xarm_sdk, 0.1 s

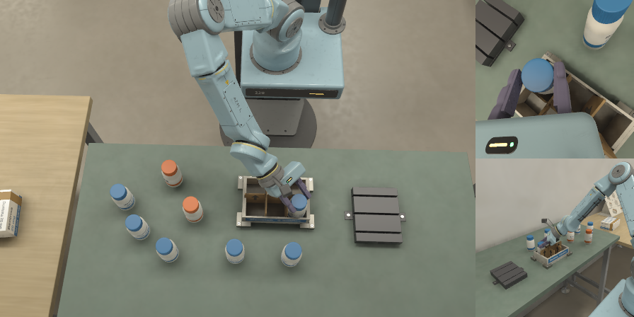R 602 40 100, 58 58 -57, 71 -71 0, 43. Camera 941 -65 1194, -39 -3 -92, -4 100 -2
arm.set_servo_cartesian([601.7, 39.9, 99.5, -179.8, -55.2, 44.9])
arm.set_gripper_position(512)

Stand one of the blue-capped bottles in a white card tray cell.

arm.set_servo_cartesian([601.7, 40.0, 100.2, -179.8, -55.1, 44.9])
arm.set_gripper_position(635)
